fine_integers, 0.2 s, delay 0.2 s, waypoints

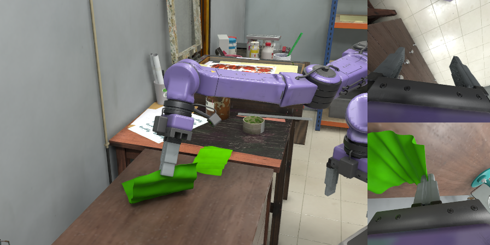R 751 -280 106, 42 25 -87, 19 92 35, 2. L 423 -29 33, 0 0 -100, 0 100 0, 94. Camera 1141 352 545, -52 -75 -40, -82 58 -1
75094,-27994,10618,3685,26798,4392,164,42332,-2940,3300,15,-31413,3,9400

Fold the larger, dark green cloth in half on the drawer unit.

74160,-31851,13024,3855,26239,6332,0,42338,-2951,3297,9,-31416,2,9400
